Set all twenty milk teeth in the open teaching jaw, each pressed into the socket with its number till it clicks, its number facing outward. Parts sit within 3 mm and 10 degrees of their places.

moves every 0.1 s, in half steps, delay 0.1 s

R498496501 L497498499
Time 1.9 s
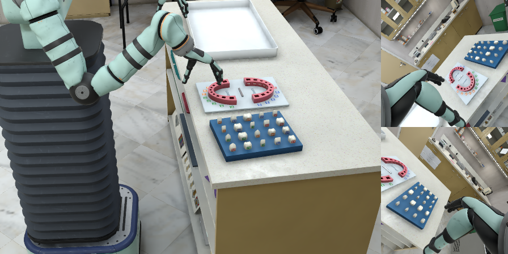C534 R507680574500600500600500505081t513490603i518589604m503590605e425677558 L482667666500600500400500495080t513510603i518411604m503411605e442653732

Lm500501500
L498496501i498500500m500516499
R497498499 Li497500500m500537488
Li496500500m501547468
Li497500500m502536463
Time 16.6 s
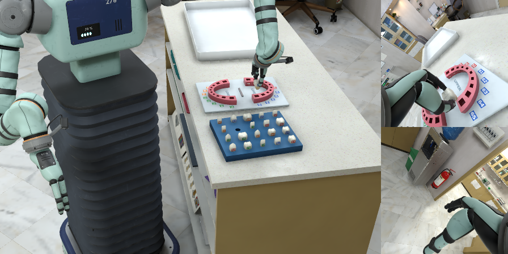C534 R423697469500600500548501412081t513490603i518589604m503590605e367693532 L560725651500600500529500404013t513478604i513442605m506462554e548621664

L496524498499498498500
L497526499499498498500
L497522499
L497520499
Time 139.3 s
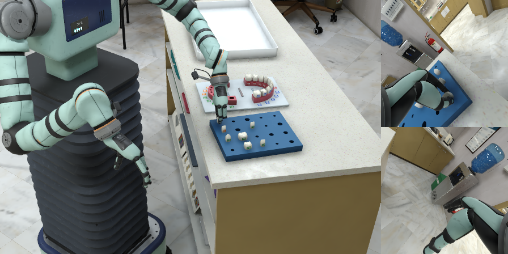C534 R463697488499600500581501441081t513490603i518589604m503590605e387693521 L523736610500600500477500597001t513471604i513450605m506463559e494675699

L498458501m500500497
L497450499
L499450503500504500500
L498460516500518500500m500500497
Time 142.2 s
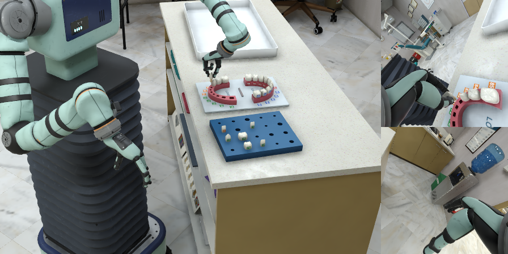C534 R463697488500600500581501441081t513490603i518589604m503590605e387693521 L518728667500600500595500468001t513470605i513450606m506463554e502651708

L498522501500498500500
L496520501
L496518501t501494498i501506498
L497516499t500498500i500502500
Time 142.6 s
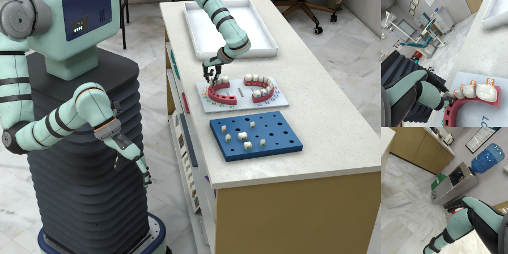C534 R463697488499600500581501441081t513490603i518589604m503590605e387693521 L518733667500600500595500468001t513470605i513450606m506463554e501655706

L497514499t500501500i500499500
L498508501t500501500i500499500
L498500501t500502500i500498500
L497488499t500502500i499497500
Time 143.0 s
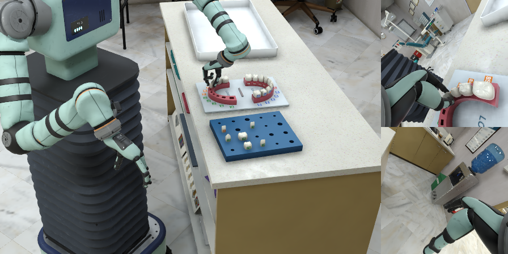C534 R463697488499600500581501441081t513490603i518589604m503590605e387693521 L518736667500600500595500468004t512473605i513448606m506463554e501657706

L497482499t500498500i500505500m499500508
L497484499t500498500i501507500
L498486501i501508499
Lt500497499i501507499
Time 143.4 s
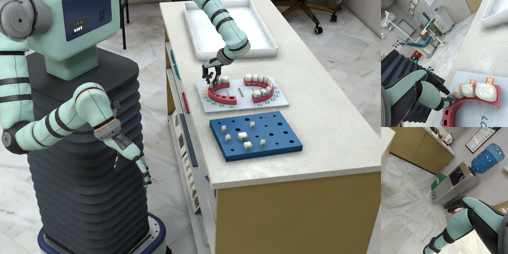C534 R463697488499600500581501441081t513490603i518589604m503590605e387693521 L518733667500600500595500468001t513472605i513453606m505463562e501655706

Lt501493498i501507498m501500500
L497498499t501491497i502507497m500500497
Li501506497
Li501506497m500500497
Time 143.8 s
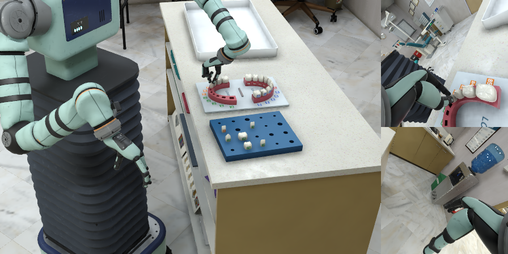C534 R463697488499600500581501441081t513490603i518589604m503590605e387693521 L518733667500600500595500468000t513468604i514456605m505463560e501655706

L497500499t500494499m500500497
L497504499i501506498
L498510501m500500497
L498518501
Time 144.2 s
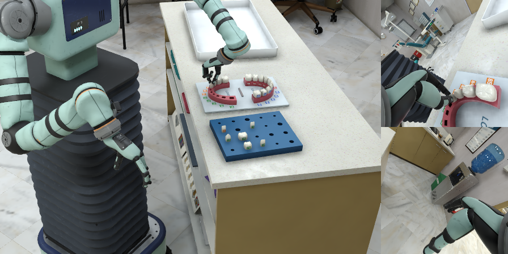C534 R463697488500600500581500441081t513490603i518589604m503590605e387693521 L518733667500600500595500468000t513468604i514456605m505463557e501655706

L498522501
L498520501m500500498
L498520501
hold
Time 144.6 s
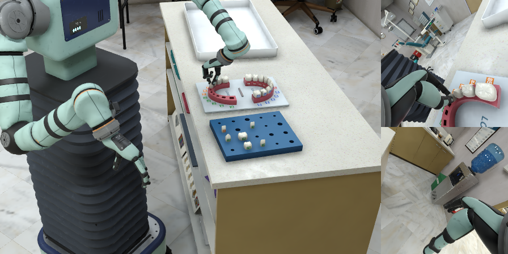C534 R463697488500600500581500441081t513490603i518589604m503590605e387693521 L518734667500600500595500468000t513468604i514455605m505463554e501656706

hold
L498486501t500497499i500504499
L499456498500496500500t500501500i500501500
L503454479500482500500i500497500
L504466459498464501500t500507501i499491501m500500502
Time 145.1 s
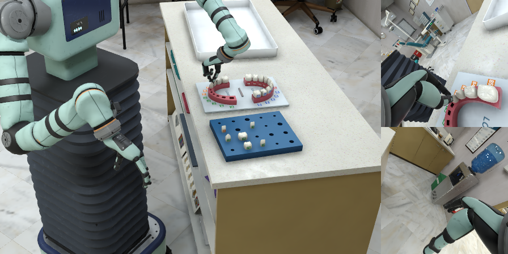C534 R464697488499600500581501441081t513490603i518589604m503590605e387693521 L519729666501600500596500472000t513468604i514457605m505463554e503651707

L504478435500442500500t500509500i499488500m500502503e507512488
L505486415500426500500t500507500m500500505
L509490407498420501500i499494500
L511494406498418501500m500500503
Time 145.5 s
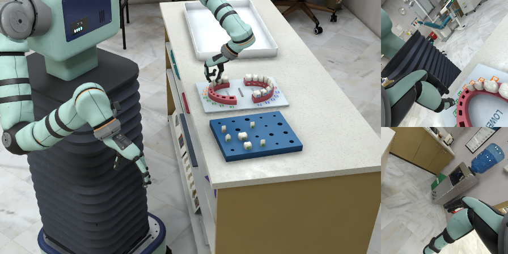C534 R463697488500600500581500441081t513490603i518589604m503590605e387693521 L520725650500600501598500518008t513476604i513446605m505464558e504655704

L509498407499416498500m500500502
L509498407499416498500m500500502
L508496405499416498500m500500502
L508496405499418498500m500500502
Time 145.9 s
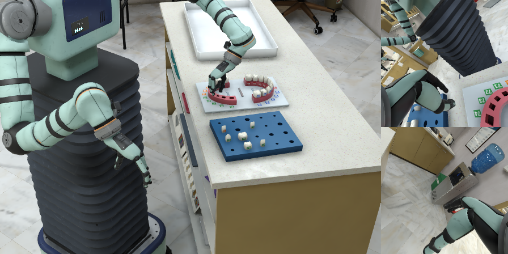C534 R463697488499600500581500441081t513490603i518589604m503590605e387693521 L523725629499600502568499573010t513477604i513445605m505464560e503660701

L508496405498418497500
L509496407498418497500
L507496413496424498500e496536469
L506496423496432498500e491546465
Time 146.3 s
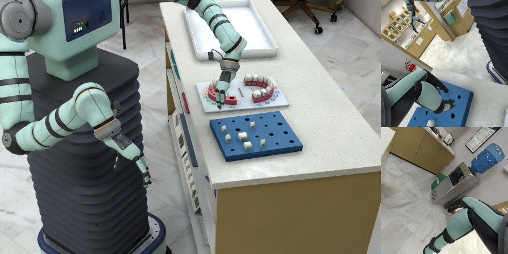C534 R463697488499600500581501441081t513490603i518589604m503590605e387693521 L525725609499600502513498599010t513477604i513445605m505464562e504666695

L504500442498448497500
L502506460498466497500
L501508480498482497500
L499510496
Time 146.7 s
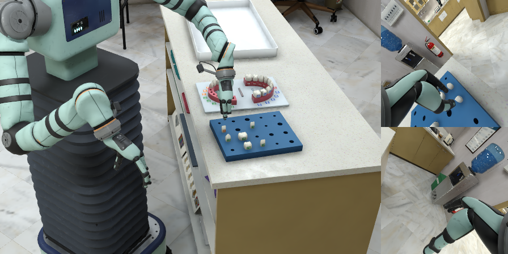C534 R463697488500600500581501441081t513490603i518589604m503590605e387693521 L526726597499600500479500598010t513477604i513445605m505464562e502673689

hold
L497500502
hold
hold
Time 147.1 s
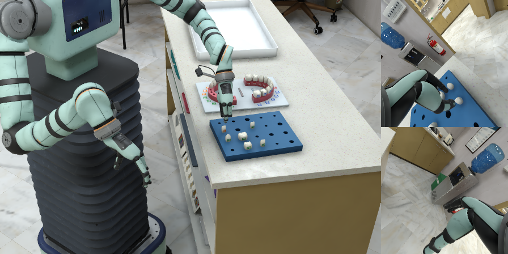C534 R463697488500600500581501441081t513490603i518589604m503590605e387693521 L526728597500600500478500597010t513477604i513445605m505464562e501674689

L498516501
L498534501
L497538499
L498534501502500499500t500498500i500502500
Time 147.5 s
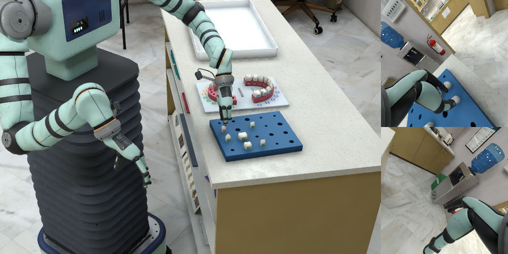C534 R463697488500600500581501441081t513490603i518589604m503590605e387693521 L526733597500600500478500597010t513477604i513445605m505464562e500677688

L498524501t500495500i500504500
L498514501i500505500
L498504501500500500500t500496500i501505500
Lt500496500i501505500
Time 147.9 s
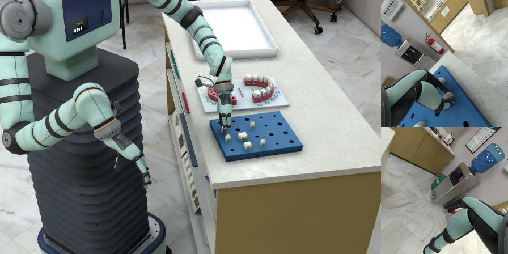C534 R463697488500600500581501441081t513490603i518589604m503590605e387693521 L526738597500600500478500597004t513473604i513448605m505464562e499678687

Lt499500500i500501500
Lt500496498i500504498m500500499
L498490501t501494498i501506498m500500497
L497480499i501506498
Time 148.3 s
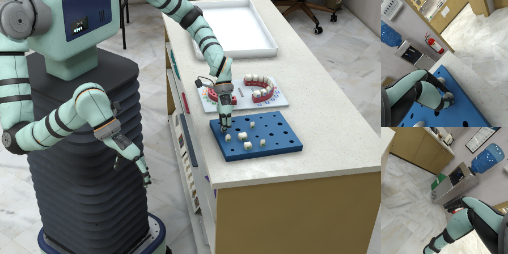C534 R463697488500600500581501441081t513490603i518589604m503590605e387693521 L526738597500600500478500597002t513472604i513450605m505464562e499678687

L497468499t501493498i501506498m500500497
L498458501m500500497
L500450500
L498450504500502500500m500500497
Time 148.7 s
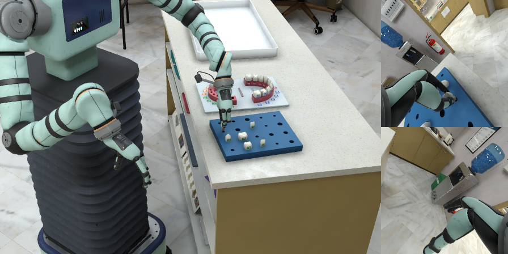C534 R463697488500600500581501441081t513490603i518589604m503590605e387693521 L526731597500600500478500597002t513471604i513450605m505464558e501675689

L496460522500518500500
L493472546500538500500
L488482576501560502500m500499498e510442547
L487488598501576502500e501444548
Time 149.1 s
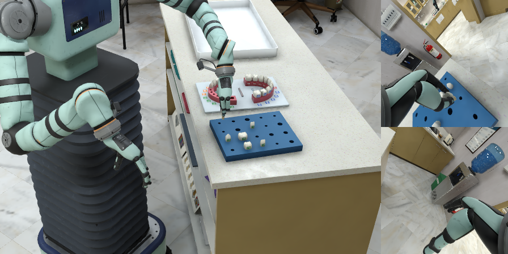C534 R463697488500600500581501441081t513490603i518589604m503590605e387693521 L525723604501600501498499600002t513471604i513450605m505464555e504664697

L487492605499582503500e496454541
L484494605499584503500
L486498604499586503500
L486498604501586502500
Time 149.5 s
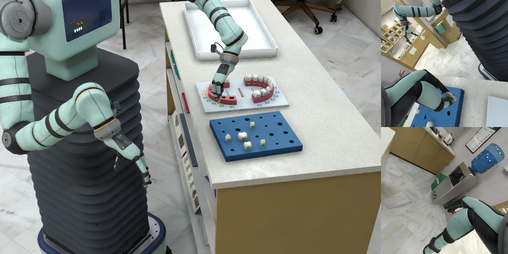C534 R463697488500600500581500441081t513490603i518589604m503590605e387693521 L522722627501600500557499582002t513471604i513450605m505463554e503655705

L484498605501586502500
L484498605501584502500
L484498595501578502500
L487498584503568501500
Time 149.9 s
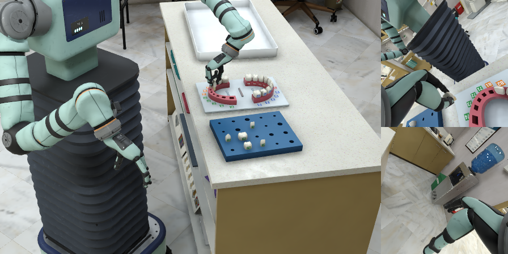C534 R463697488500600500581501441081t513490603i518589604m503590605e387693521 L519722650501600499595500532002t513471604i513450605m505463554e502649708

L489502566503552501500
L491508544503536501500
L494510523503520501500
L497508507
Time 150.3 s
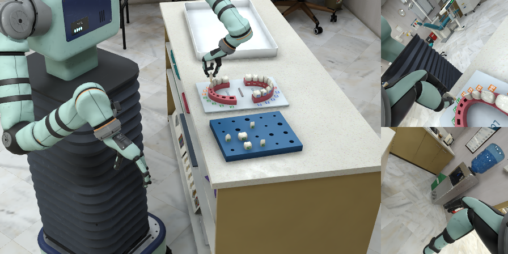C534 R463697488499600500581501441081t513490603i518589604m503590605e387693521 L518723662500600500600500498002t513471604i513450605m505463554e502648709

hold
hold
hold
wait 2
L497498499
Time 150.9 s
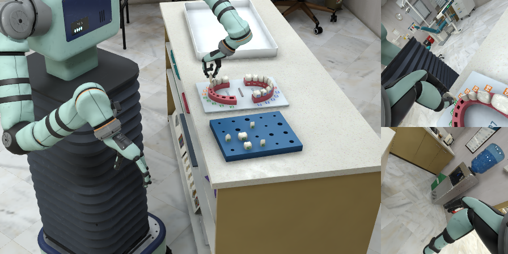C534 R463697488499600500581501441081t513490603i518589604m503590605e387693521 L518725662500600501600500497002t513471604i513450605m505463554e502648709

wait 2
L497512499500494500500
L497528499500488500500
L497528499
L496524501499498498500
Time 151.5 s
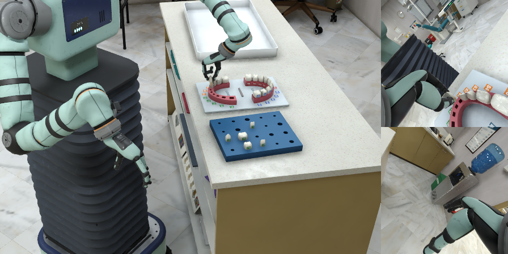C534 R463697488499600500581501441081t513490603i518589604m503590605e387693521 L517729662500600501600500502002t513471604i513450605m505463554e501652708

L496520501
L497518499t501496499i501505499
L497516499t500499500i500502500
L498514501t500501500i500499500
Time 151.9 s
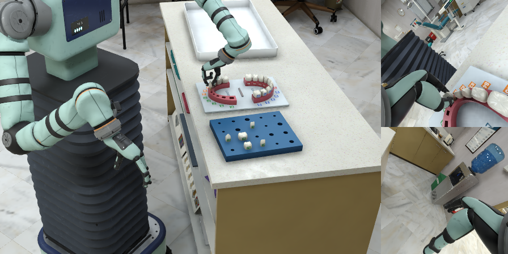C534 R463697488500600500581501441081t513490603i518589604m503590605e387693521 L517734662500600500600500502002t513471604i513450605m505463554e500656707

L498508501t500501500
Lt500501500i500498500
L497488499
L497480499i500502500m500501508
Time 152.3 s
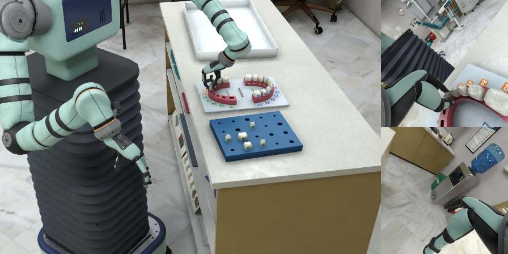C534 R463697488499600500581501441081t513490603i518589604m503590605e387693521 L517736662500600500600500502005t513473604i513449605m505463554e500656707

L497482499i500505500
L498488501
Li501505500
Li501505500
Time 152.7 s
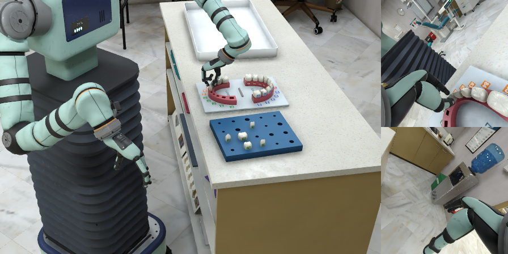C534 R463697488499600500581501441081t513490603i518589604m503590605e387693521 L517733662500600500600500502003t513473604i513452605m505464562e500654708

Li501505500
Lt500497500i500503499
Lt501493498i501506497m500500498
L497500499i501505497m500500497
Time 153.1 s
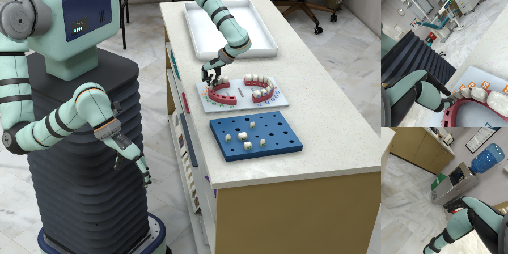C534 R463697488500600500581501441081t513490603i518589604m503590605e387693521 L517733662500600500600500502000t513472604i514457606m505464562e500654708

L500506500t500492498i501507497
L500512500i501506498m500500497
L500518500m500500497
L501522502
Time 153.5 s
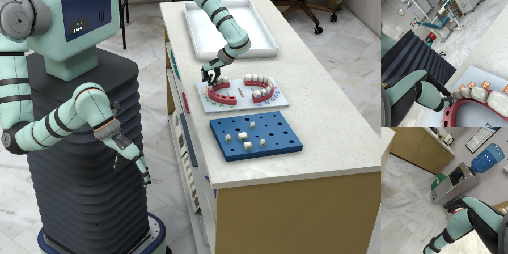C534 R463697488500600500581500441081t513490603i518589604m503590605e387693521 L517734662500600500600500502000t513471604i514458605m505463558e500655707

L501522502m500500497
hold
hold
L501486502t500494499i500505498m500499499
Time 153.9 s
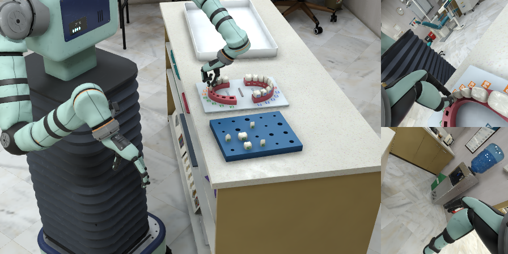C534 R463697488500600500581500441081t513490603i518589604m503590605e387693521 L517734662501600500600499502000t513471604i515458605m505463555e500655707

L503456498499496503500t500498500i500502500m500500501
L514454481498482501500t500502500i500498501
L521468459500464500500t500507501i499489502m500501503
L533478432500444500500t500512500i498484501m500500505
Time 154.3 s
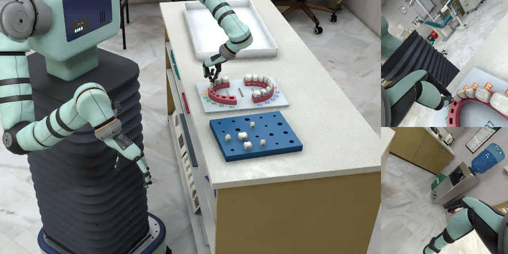C534 R464697488499600500581501441081t513490603i518589604m503590605e387693521 L520727659500600500599500512000t513470604i515458605m505463556e502651708

L544484412500428500500t500509500i498487500m500500505
L550490406500420500500t500504500m500500504
L552496405499418498500t500499500
L552498405499418498500i500499500
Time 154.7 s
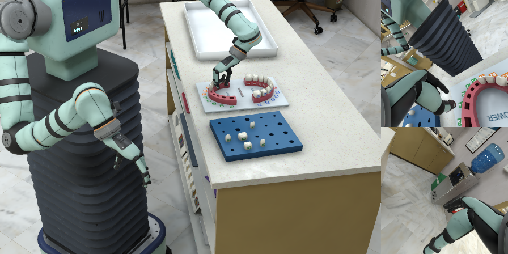C534 R463697488499600500581501441081t513490603i518589604m503590605e387693521 L530725640499600501578500562012t513479604i513445605m506464561e505656701

L550496406499418498500t500498500m500500501
L550496406498418497500
L550496406498418497500
L547496413498424497500
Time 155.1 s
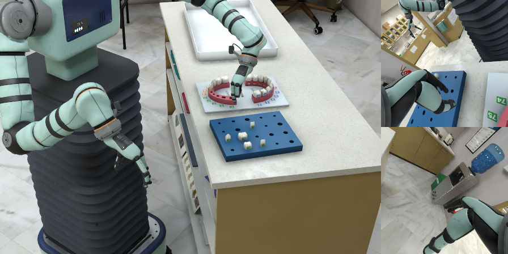C534 R463697488499600500581500441081t513490603i518589604m503590605e387693521 L541725619499600501527499596010t513477604i513445606m506464562e508661694

L539496423498434497500
L529500439498450497500
L519506461498466497500
L509508482499482498500
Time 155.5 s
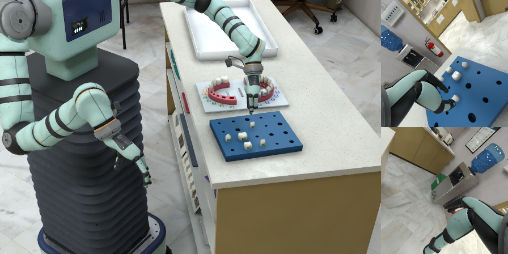C534 R463697488499600500581501441081t513490603i518589604m503590605e387693521 L550726604499600500483500599010t513477604i513445606m506464562e511663687

L501508494501494497500
L498506501
hold
L498498501500500500500
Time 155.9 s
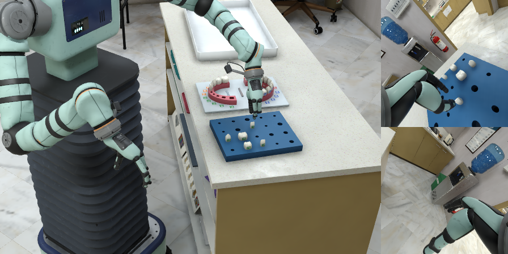C534 R463697488500600500581500441081t513490603i518589604m503590605e387693521 L551728603500600500478500597010t513477604i513445606m506464562e511664686

L497496499
L497500499
L497516502
L497530502
L498536501
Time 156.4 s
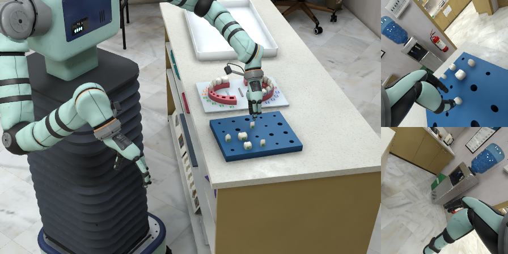C534 R463697488500600500581501441081t513490603i518589604m503590605e387693521 L550731603500600500478500597010t513477604i513445606m506464562e510666685

L498534501t500498500i500504500
L497524499t500496500i500506500
L497512499t500496500
L498504501t500496500i501506500
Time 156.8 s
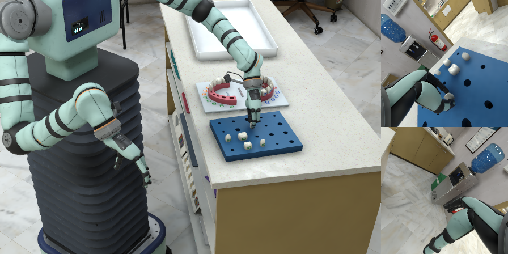C534 R463697488499600500581501441081t513490603i518589604m503590605e387693521 L550738603500600500478500597005t513475604i513449606m506464562e509669683

Lt500496500i501505500
L498498501t500499500i501503499
Lt500496498i501507497m500500499
L498490501t500494498i501508497m500500497
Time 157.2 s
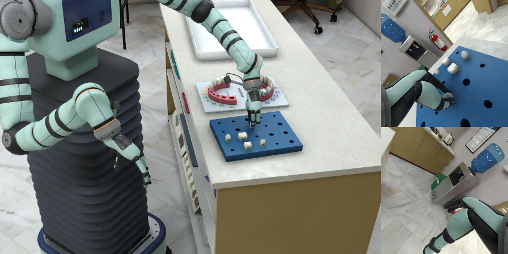C534 R463697488500600500581501441081t513490603i518589604m503590605e387693521 L550738603500600500478500597003t513473605i514450606m506464562e509670682

L498480501t500493498i501509497
L498468501i501508498m500500497
L498456501m500500497
L497450499
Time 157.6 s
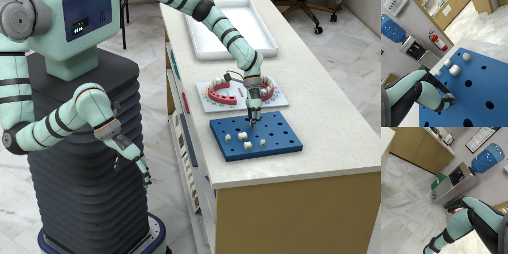C534 R463697488500600500581501441081t513490603i518589604m503590605e387693521 L551733603500600500478500597003t513473604i513452606m506464559e510666685

L495450503500502500500
L484460523500518500500t501493498m500500497
L472472548500536500500
L455480576501556502500
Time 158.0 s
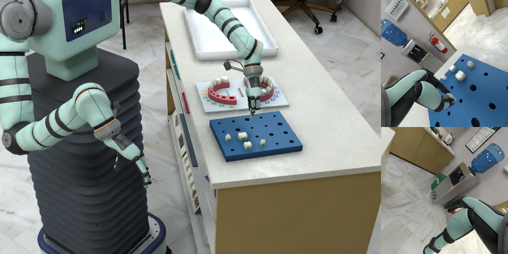C534 R463697488499600500581501441081t513490603i518589604m503590605e387693521 L548724606501600500487500599003t513473604i513452606m506463556e510660691

L441486598499574503500
L436492609499582503500
L436496609499582503500
L435498607499582503500
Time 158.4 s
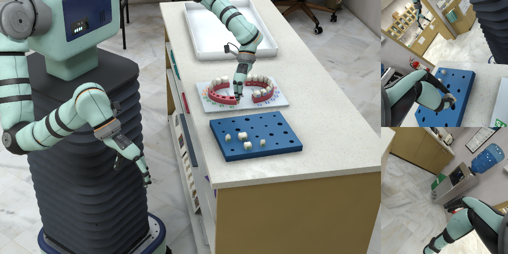C534 R463697488500600500581500441081t513490603i518589604m503590605e387693521 L536722628501600500541499591002t513473604i513452606m506463555e505654703

L436498606501582502500
L441498598501576502500
L447498586501566502500
L458502567501552502500
